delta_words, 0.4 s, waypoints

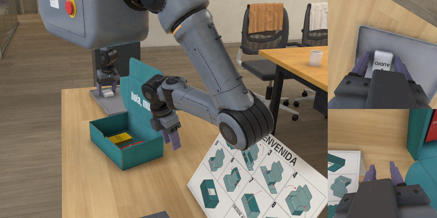R 36 582 1008, 25 95 16, -53 0 85, 40. L -284 682 1697, -12 97 21, 87 0 50, 68. Base. Camera 706, 1 42 91, 100 -2 0

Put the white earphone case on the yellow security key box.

R right 0 L down 4 tipaway 0 close 24 B500500500
